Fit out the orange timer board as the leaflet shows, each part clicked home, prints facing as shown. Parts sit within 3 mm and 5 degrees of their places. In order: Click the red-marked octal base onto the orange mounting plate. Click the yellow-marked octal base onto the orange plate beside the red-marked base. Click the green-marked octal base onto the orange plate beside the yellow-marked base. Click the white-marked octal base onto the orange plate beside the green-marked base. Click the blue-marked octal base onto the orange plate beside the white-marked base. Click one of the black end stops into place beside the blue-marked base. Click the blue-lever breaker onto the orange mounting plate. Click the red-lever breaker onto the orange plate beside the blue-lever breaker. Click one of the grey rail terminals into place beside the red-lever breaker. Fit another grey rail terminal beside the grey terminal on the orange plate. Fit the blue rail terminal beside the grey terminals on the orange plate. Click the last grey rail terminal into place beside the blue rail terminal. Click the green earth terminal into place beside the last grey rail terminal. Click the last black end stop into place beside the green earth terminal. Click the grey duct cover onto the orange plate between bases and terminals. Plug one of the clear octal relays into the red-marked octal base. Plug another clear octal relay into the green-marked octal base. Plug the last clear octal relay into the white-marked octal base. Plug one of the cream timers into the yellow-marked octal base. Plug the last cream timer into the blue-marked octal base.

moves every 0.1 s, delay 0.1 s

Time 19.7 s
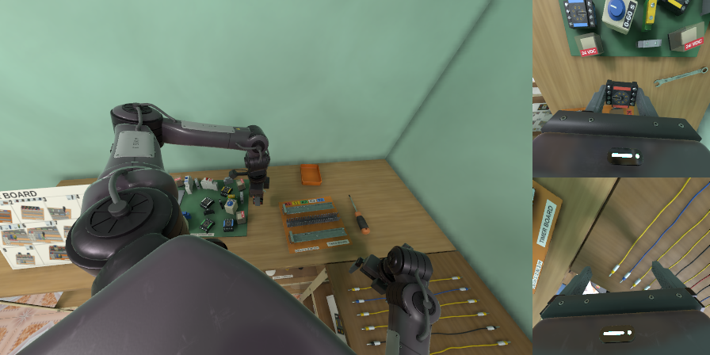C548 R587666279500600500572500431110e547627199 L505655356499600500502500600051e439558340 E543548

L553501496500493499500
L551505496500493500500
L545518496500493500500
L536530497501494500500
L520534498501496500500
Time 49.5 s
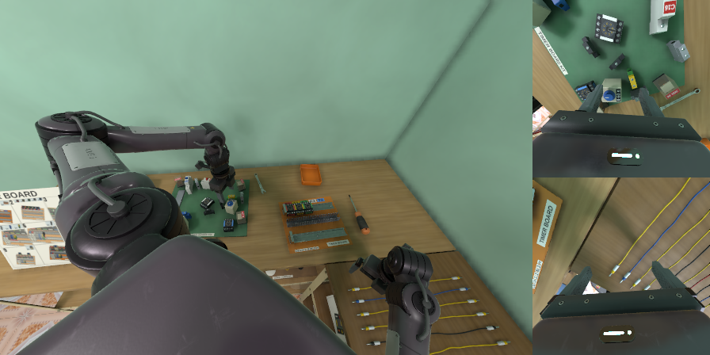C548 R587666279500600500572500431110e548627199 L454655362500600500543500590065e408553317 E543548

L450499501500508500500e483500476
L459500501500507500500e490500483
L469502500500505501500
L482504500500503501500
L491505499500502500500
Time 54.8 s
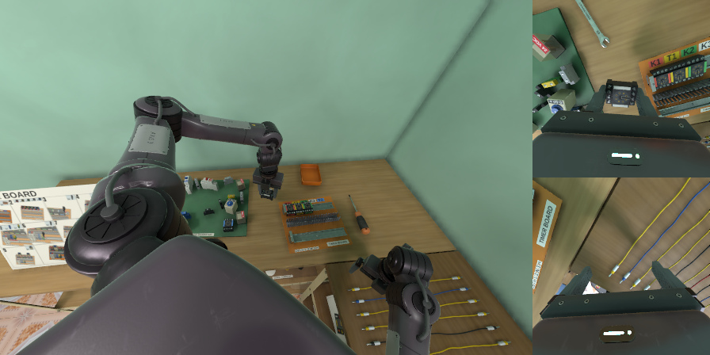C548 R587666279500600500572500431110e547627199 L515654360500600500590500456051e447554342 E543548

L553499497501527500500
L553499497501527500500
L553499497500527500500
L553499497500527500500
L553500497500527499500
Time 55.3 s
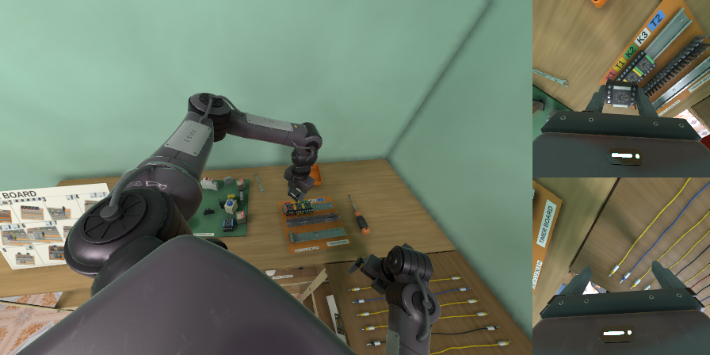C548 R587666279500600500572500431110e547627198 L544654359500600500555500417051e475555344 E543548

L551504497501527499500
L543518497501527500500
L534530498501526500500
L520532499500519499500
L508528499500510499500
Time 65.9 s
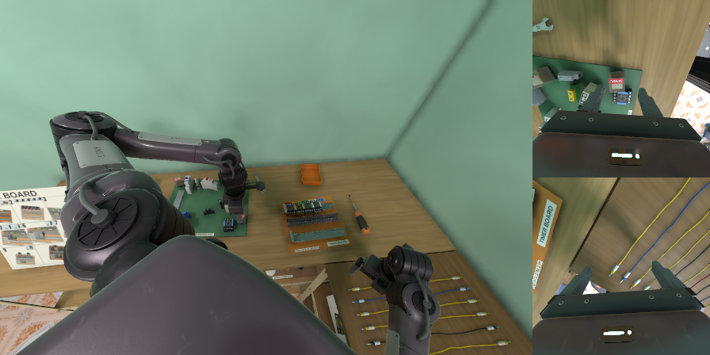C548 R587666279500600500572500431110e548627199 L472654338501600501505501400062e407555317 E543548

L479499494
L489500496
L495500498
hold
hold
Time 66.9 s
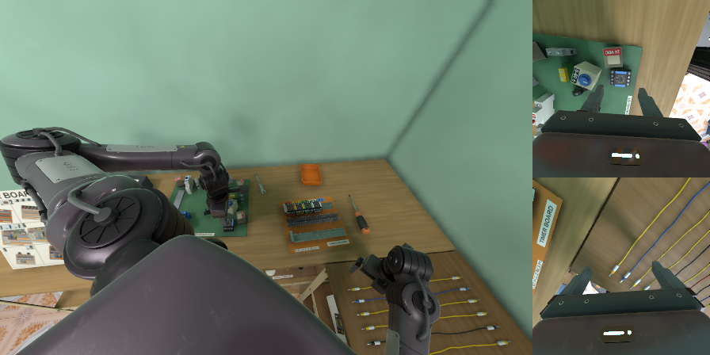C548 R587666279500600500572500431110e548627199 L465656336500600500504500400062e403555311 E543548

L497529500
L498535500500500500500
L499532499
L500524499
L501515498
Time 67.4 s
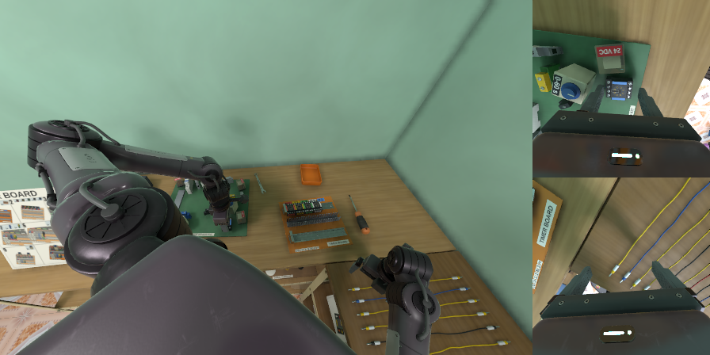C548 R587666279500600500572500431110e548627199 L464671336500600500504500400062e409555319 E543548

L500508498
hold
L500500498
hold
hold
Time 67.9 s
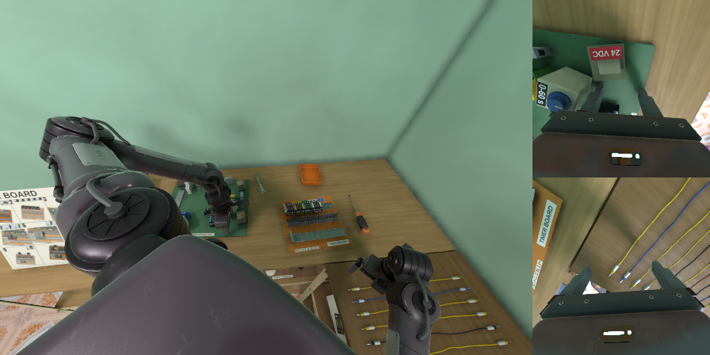C548 R587666279500600500572500431110e548627199 L464675336500600500504500400062e410555320 E543548

hold
L500489499
L500478499e492496492
L500469499
L499464498
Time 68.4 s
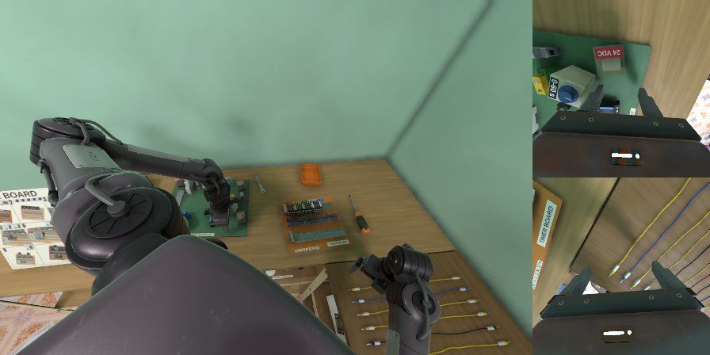C548 R587666279500600500572500431110e548627199 L464667336500600500504500400062e407554316 E543548

L500466499
L500475499
L501484500
L501491500
L500495499
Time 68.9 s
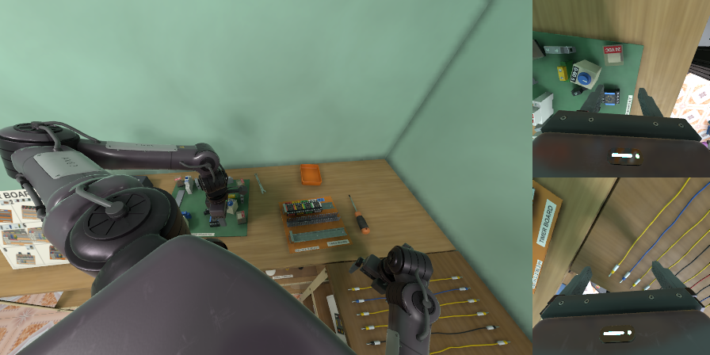C548 R587666279500600500572500431110e548627199 L464655336500600500504500400062e403553311 E543548

hold
hold
hold
hold
L495489500500500500481
L489480503500499500500
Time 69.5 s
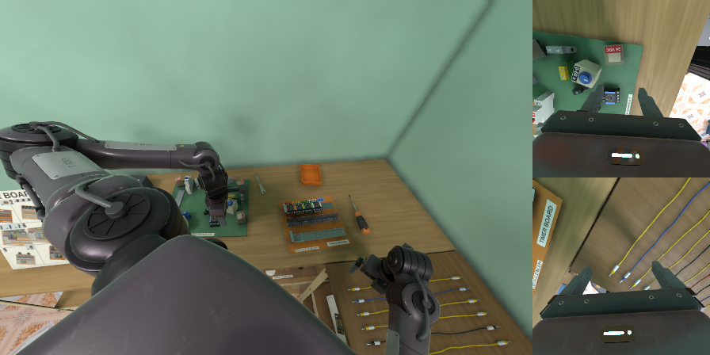C548 R587666279500600500572500431110e548627199 L462651337500600500504500400062e402552309 E543548

L475486508500498500500e487500478
L464498512500497500500e488501476
L470511510500497500500
L483519506500498500500
L493517502
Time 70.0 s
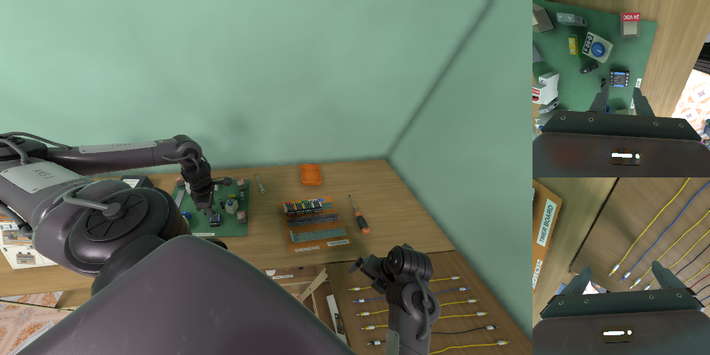C548 R587666279500600500572500431110e548627199 L450654342500600500508500400043e398552302 E543548

L498510500
L500504498
L500501498
hold
hold
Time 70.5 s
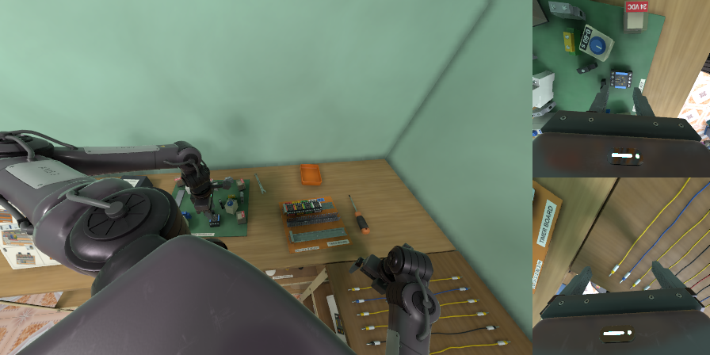C548 R587666279500600500572500431110e548627199 L449657342500600500509500400043e398552302 E543548

hold
L500510499
L500522499500499500500
L500527499
L501526499
L500519499501500500500
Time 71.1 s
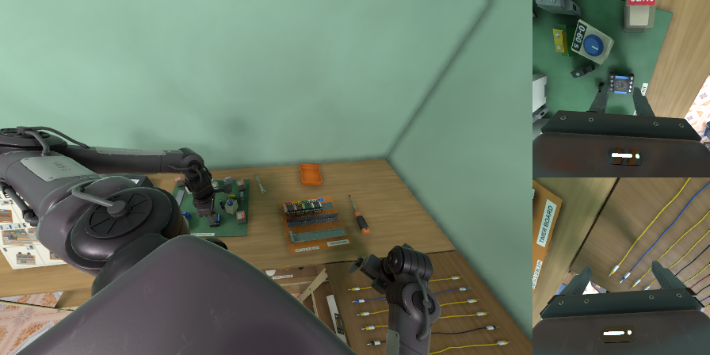C548 R587666279500600500572500431110e548627199 L449668342500600499509499400043e402552309 E543548

L500510499
L500503498
L500500498
hold
hold
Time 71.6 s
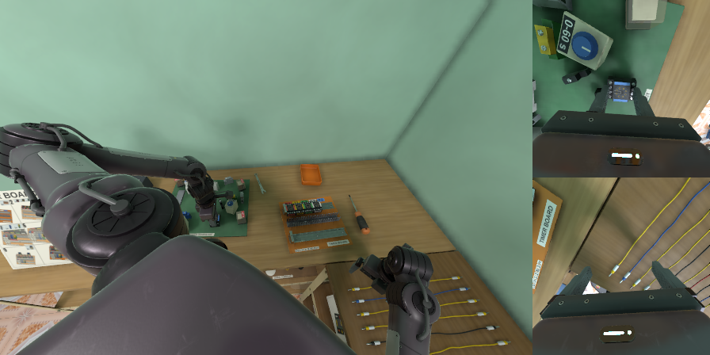C548 R587666279500600500572500431110e548627199 L449671342500600500510500400043e403552310 E543548

hold
L500499499500500500460
L500499499500500500460
L500499499500500500460
hold
L500499499500500500462
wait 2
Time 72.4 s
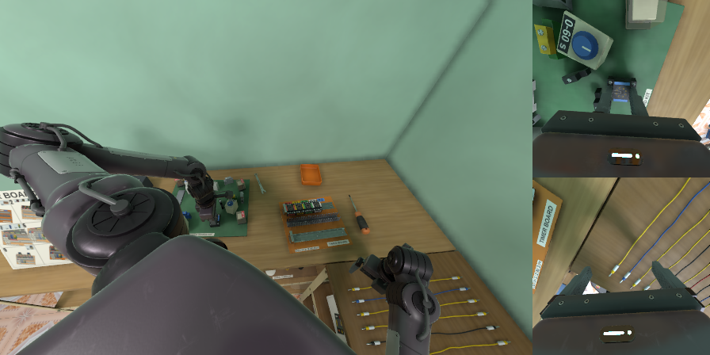C548 R587666279500600500572500431110e548627199 L449671342500600500510500400029e403552310 E543548

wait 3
L500487498e494501491
L501472498e489501483
L501458499e489501479
L504451499500498500500
L520459501500486500500
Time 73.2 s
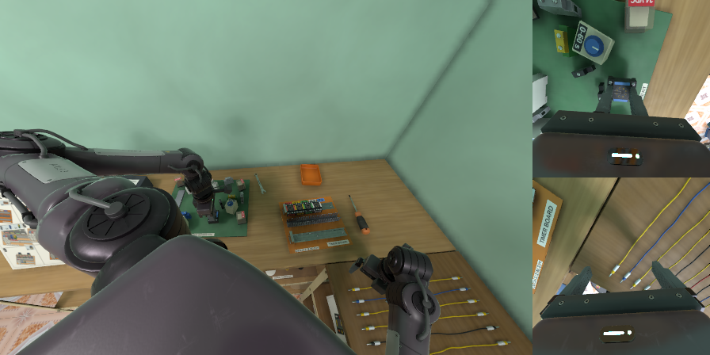C548 R587666279500600500572500431110e548627199 L450655342501600500511500401029e398552301 E543548

L537473505500472501500
L549487508499465501500
L554496508500463500500
L554499507500463500500
L554498506501463500500
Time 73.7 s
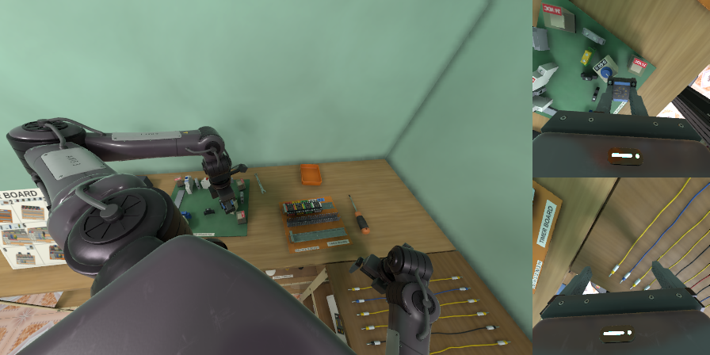C548 R587666279500600500572500431110e548627199 L475648346500600500567500425029e411553321 E543548

L554498506501462499500
L554499506500462499500e547498535
L554499507500462500500e550497532
L554499508501462500500
L554499508501462500500
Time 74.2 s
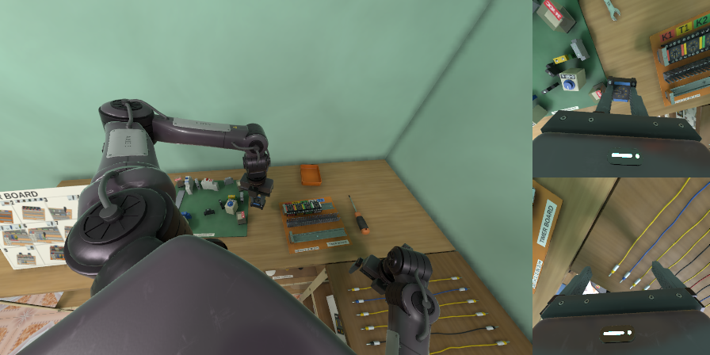C548 R587666279500600500572500431110e548627199 L502648350500600500598500480029e437553339 E543548

L554499506500462499500
L554498506500462499500
L553498507501462500500
L554499507501462500500e557498504
L554500506500463500500e559490499
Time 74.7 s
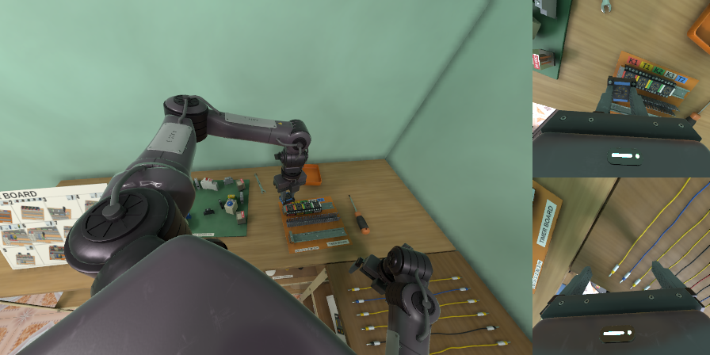C548 R587666279500600500572500431110e547627198 L535648354500600500583500556029e466555345 E543548

Re501500503 L554498507500463499500e560491494
L554498508501462500500e560497488
L552501508501462500500e559506483
L551508507501463499500e558514477
L542523505501463499500e554526472
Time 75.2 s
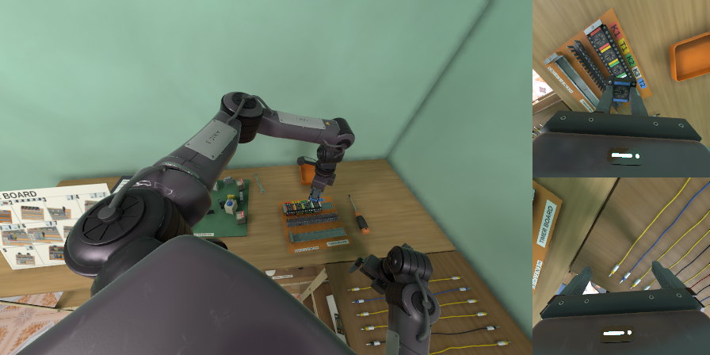C548 R586666279500600500572500431110e547627199 L561649358500600500532500595029e498555337 E543548

L529535503501465500500e551532468
L514537501501475500500e537529471
L505530500501488499500e522523479
L498520500500496499500e512515486
L497511499e508510490
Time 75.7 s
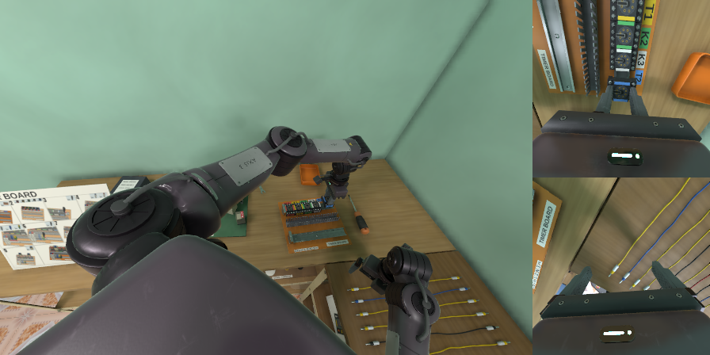C548 R586666279500600500572500431110e546627198 L573666360500600500488500599029e513568325 E543548

L497504499
L497501498501500500500
hold
L498499498
hold
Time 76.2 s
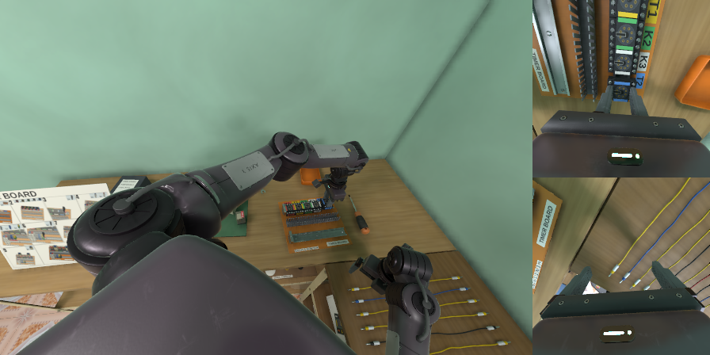C548 R586666279500600500572500431110e547627199 L573668360500600500487500599029e513569325 E543548

L498499498
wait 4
L497498498
hold
L497498498
hold
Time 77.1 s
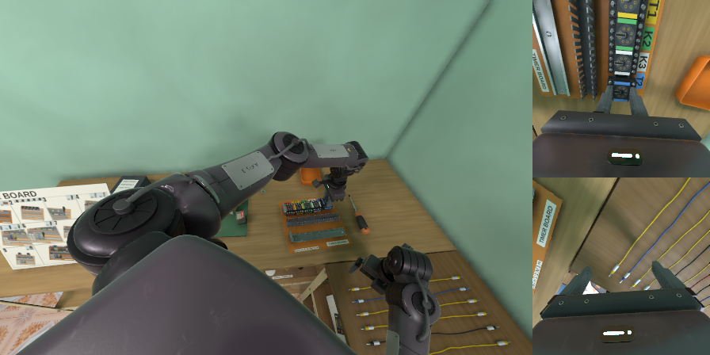C548 R586666279500600500572500431110e547627199 L572668360500600500487500599029e513568325 E543548

hold
hold
L496500497
L494502496
L494503497
L497503498
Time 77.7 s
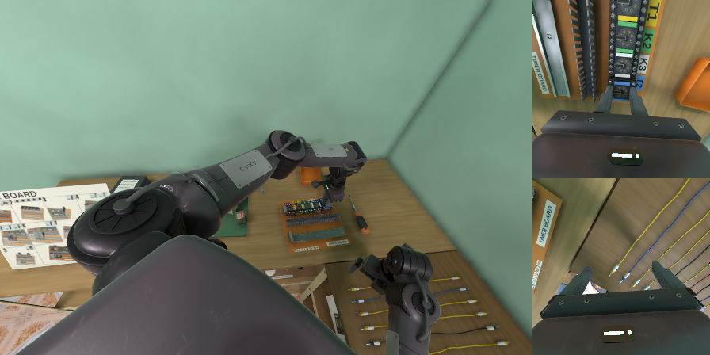C548 R586666279500600500572500431110e547627199 L571669360500600501487500599029e511568327 E543548

L498504498
L499505497
L499506498
L499507498
L498510498500500500500
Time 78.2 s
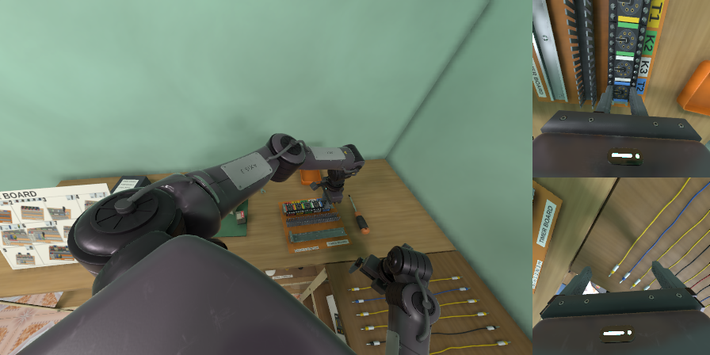C548 R587666279500600500572500431110e547627199 L571671360500600500487500599029e513571325 E543548

L498514498
L498514498
hold
hold
L498513497
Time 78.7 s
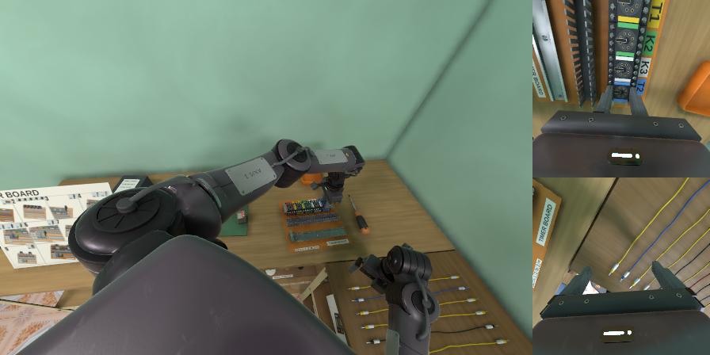C548 R587666280500600500572500431110e548627201 L572672361500600500487500599029e515572324 E543548

L498506497
L498498497
L498496497
hold
hold
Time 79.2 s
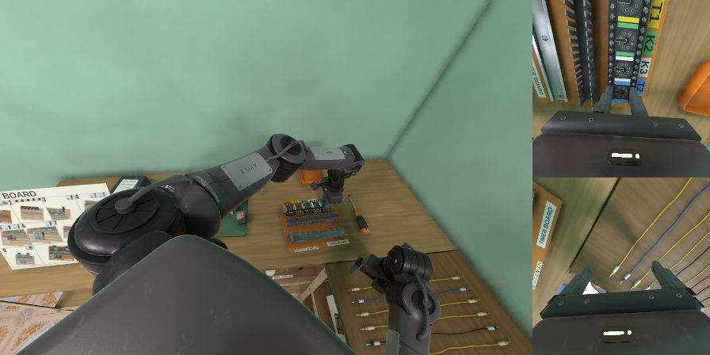C548 R586666279500600500572500431110e547627198 L571671359500600500487500599029e511570326 E543548

hold
L498496497500500500511
hold
hold
hold
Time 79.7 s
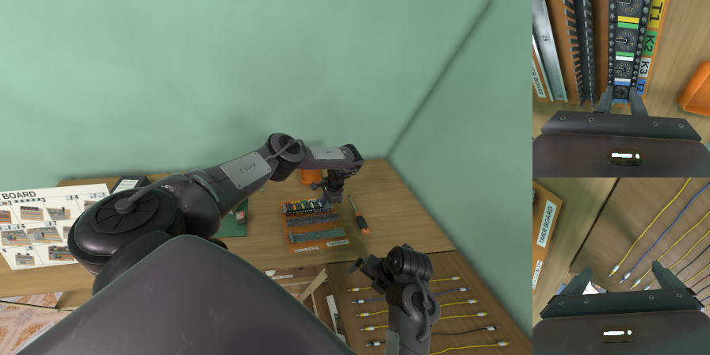C548 R586666278500600500572500431110e546627198 L570671359500600500487500599029e511570326 E543548

hold
hold
L498497499
L497488499
L494476499500499500500
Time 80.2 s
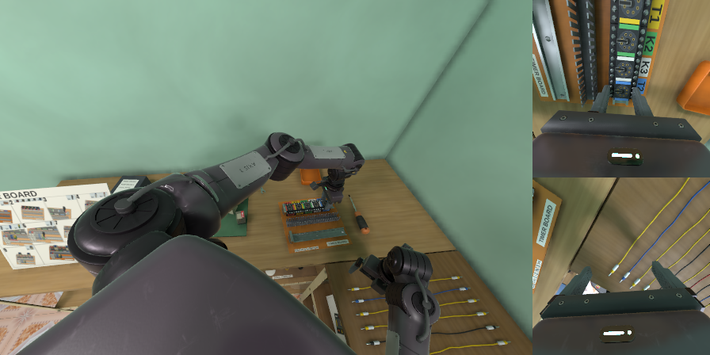C548 R586666279500600500572500431110e546627199 L571668359500600500487500599040e510568327 E543548

L483467499500497500500
L471465499500497500500
L459474500500496500500
L451487499499496500500e453489521
L448495500499496500500
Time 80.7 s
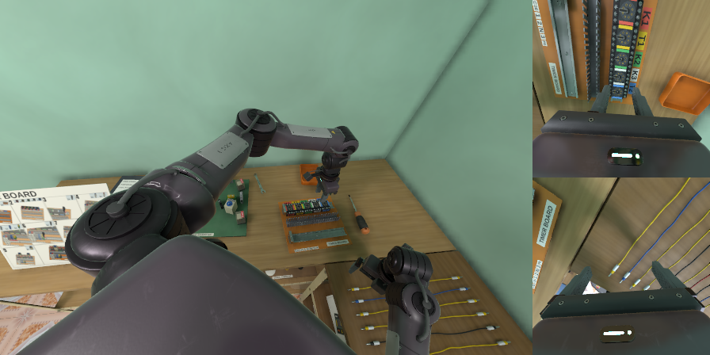C548 R586666279500600500572500431110e547627199 L557655360500600501482499598040e487559341 E543548

L448499500500496500500
L449499500500496501500
L449499499499496501500
L449499499499496500500
L448500499500496500500
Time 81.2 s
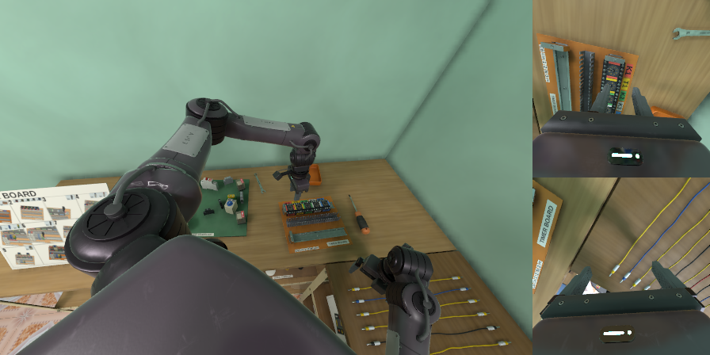C548 R587666279500600500572500431110e547627199 L526654361500600500474500596040e459557344 E543548

L448500500500496500500
L448499500500496501500e458495490
L448499499500496501500e461494488
L449499499500496500500
L449499500500496500500
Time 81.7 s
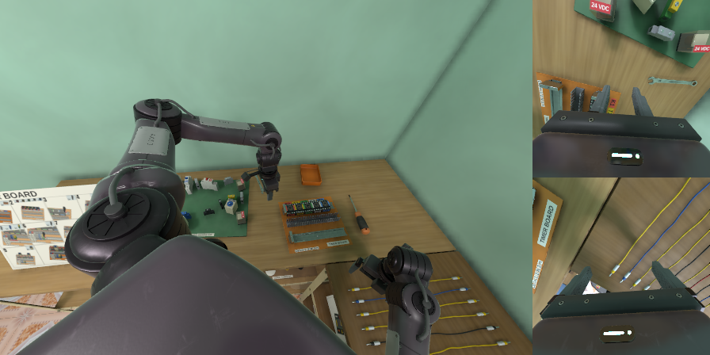C548 R587666279500600500572500431110e547627199 L497655361500600500466500594040e434555338 E543548

L449499500500496500500
L449499500500496500500
L448499500500496500500
L448499499500496501500
L451499499500496501500
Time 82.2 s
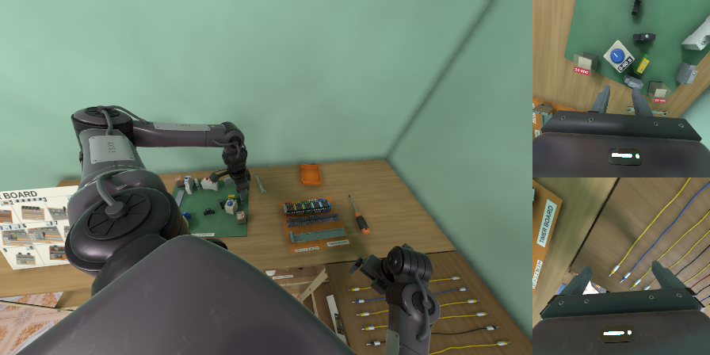C548 R587666279500600500572500431110e548627199 L469654362500600500459500591040e414554324 E543548

L460499500500497500500
L469499500500498500500
L480499499
L489499499500499500500
L495499499
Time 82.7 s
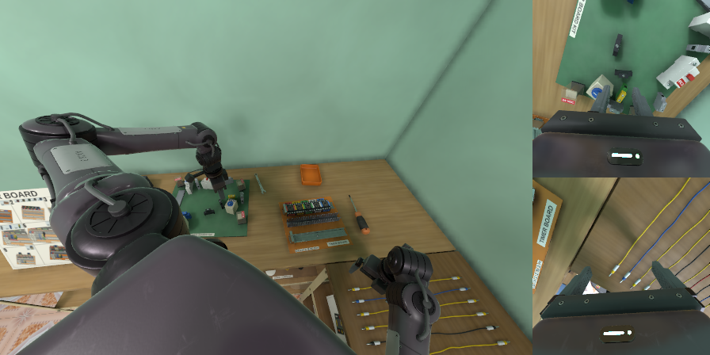C548 R587666279500600500572500431110e548627199 L454654363500600500456500590040e407552316 E543548

L498499499
hold
hold
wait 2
L502499499
hold
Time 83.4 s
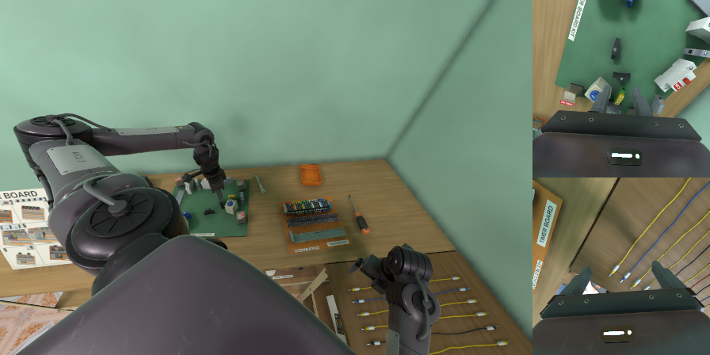C548 R587666279500600500572500431110e548627199 L454655363500600500456500590040e407552316 E543548

hold
hold
L501506499500500500495
L501515499
L500523499
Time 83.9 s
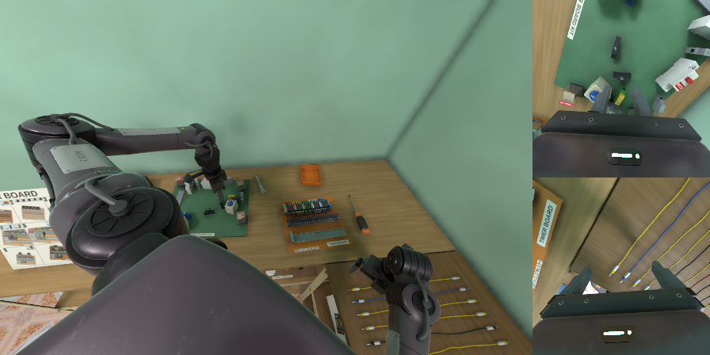C548 R587666279500600500572500431110e548627199 L455658363500600500456500590040e408553318 E543548

L500528499
L500525499
L500518499
L500511498
L500506498
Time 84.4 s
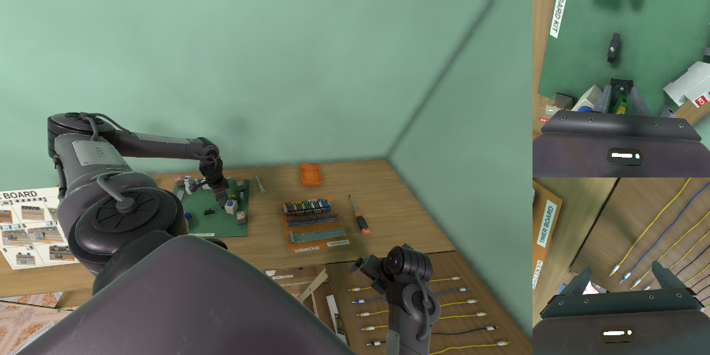C548 R587666279500600500572500431110e548627199 L454670363500600500456500590035e412554322 E543548

hold
L500500499
hold
hold
hold
L500499499500500500465
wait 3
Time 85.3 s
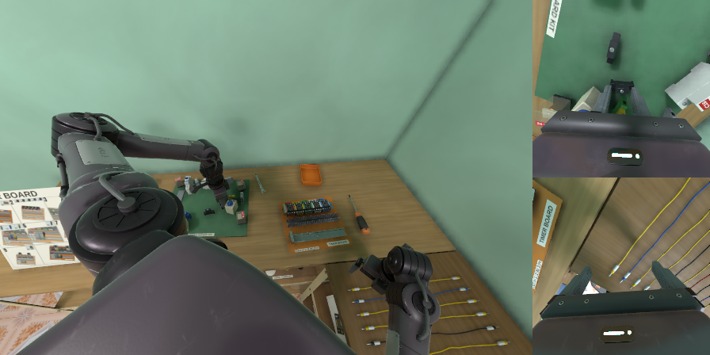C548 R587666279500600500572500431110e548627199 L454671363500600500456500590035e413554323 E543548

hold
hold
hold
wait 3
L500487498
L500473498
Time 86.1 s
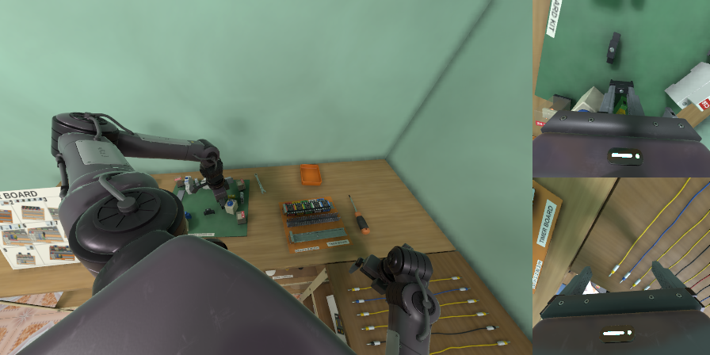C548 R587666279500600500572500431110e548627199 L454670363500600500456500590021e412554322 E543548

L500460498e488498485
L500454498e488500485
L500459499500500501500e492500489
L500470499e497499494
L500481499e499500497
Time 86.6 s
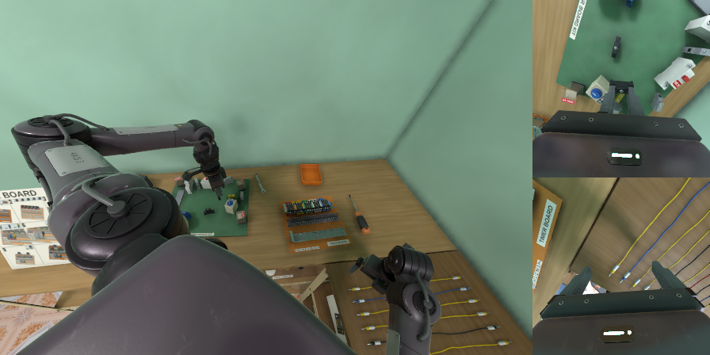C548 R587666279500600500572500431110e548627199 L454649363500600500456500590021e406552315 E543548

L500489499e500501499
L500495499
hold
hold
hold
hold
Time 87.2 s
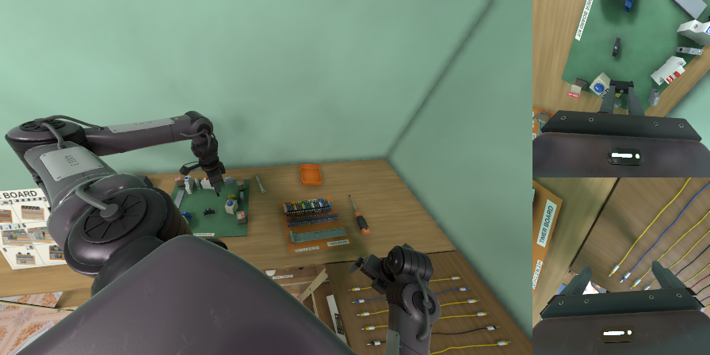C548 R587666279500600500572500431110e548627199 L454646363500600500456500590021e405553314 E543548

hold
Le499505499
Le499508498
Re501500500 L500498499e500510499
Le500510499
hold
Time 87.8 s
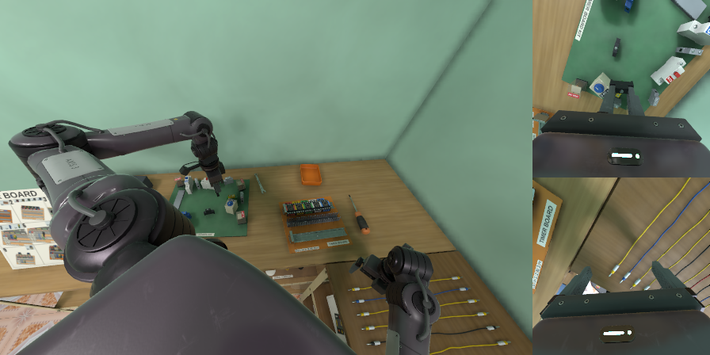C548 R587666279500600500572500431110e548627199 L454645364500600500456500590021e405556313 E543548

hold
hold
L500495498
L500491498
L500489499
L500490499
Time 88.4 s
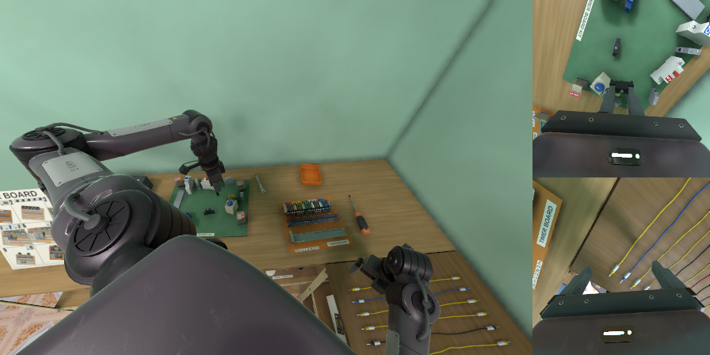C548 R587666279500600500572500431110e548627199 L454643363500600500456500590021e404557313 E543548

L501493498e501495503
L501496499e501494502
hold
L500498499
hold
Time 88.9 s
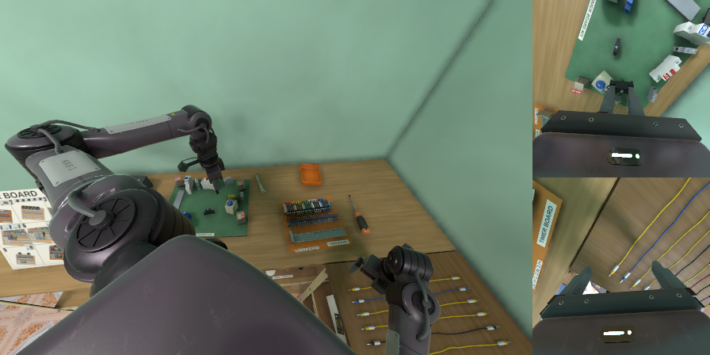C548 R587666279500600500572500431110e548627199 L454641363500600500456500590021e404555313 E543548

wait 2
L501499499
L503500501
L506501504500501500500
L509502506
L513502508500501500500
L517502510500501500500
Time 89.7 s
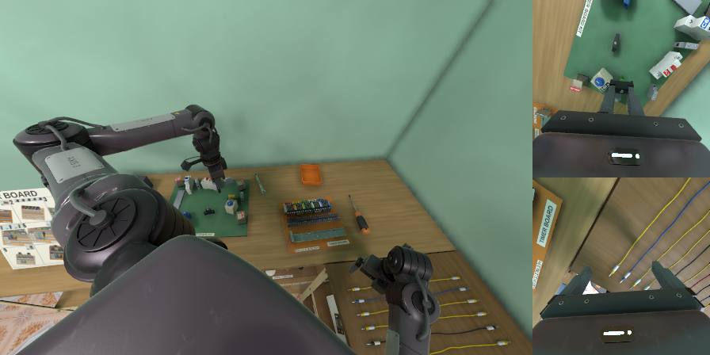C548 R587666279500600500572500431110e548627199 L458642366500600500457500590021e408554318 E543548

L521503512500502500500
L524504514501502500500
L527504514501502500500
L531504514500502499500
L536504515500502499500
